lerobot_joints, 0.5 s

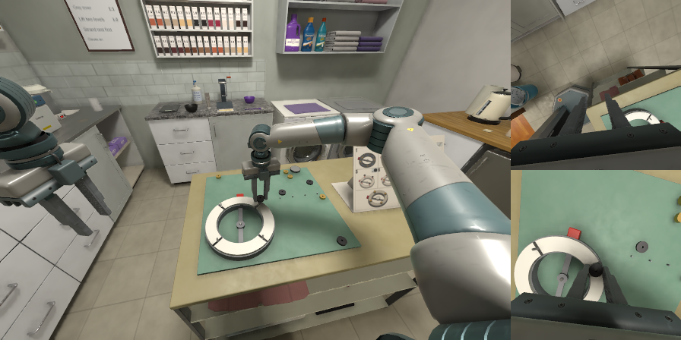R joints 99 35 -104 103 -85 80 67, 602 -164 923, 0 -1 -100, 0 -100 1, 33. L joints 116 55 -95 123 -69 95 -41, 471 273 1090, 0 0 -100, 94 -34 0, 44. Torso joints 676. Base. Camera 140 -21 1416, 78 -21 -60, -26 -97 0
{"right_j1.pos": 99.0, "right_j2.pos": 34.6, "right_j3.pos": -104.2, "right_j4.pos": 102.9, "right_j5.pos": -84.9, "right_j6.pos": 79.8, "right_j7.pos": 67.1, "right_grip.pos": 25, "left_j1.pos": 116.1, "left_j2.pos": 55.1, "left_j3.pos": -95.3, "left_j4.pos": 123.4, "left_j5.pos": -69.0, "left_j6.pos": 95.2, "left_j7.pos": -41.2, "left_grip.pos": 34, "t1.pos": 676.4, "forward.pos": 0.0, "left.pos": 0.0, "turn_left.pos": 0.0}

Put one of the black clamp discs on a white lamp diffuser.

{"right_j1.pos": 98.7, "right_j2.pos": 33.8, "right_j3.pos": -104.2, "right_j4.pos": 102.9, "right_j5.pos": -85.1, "right_j6.pos": 79.3, "right_j7.pos": 67.9, "right_grip.pos": 0, "left_j1.pos": 116.1, "left_j2.pos": 55.1, "left_j3.pos": -95.3, "left_j4.pos": 123.4, "left_j5.pos": -69.0, "left_j6.pos": 95.2, "left_j7.pos": -41.2, "left_grip.pos": 34, "t1.pos": 676.4, "forward.pos": -0.1, "left.pos": 0.0, "turn_left.pos": 0.0}
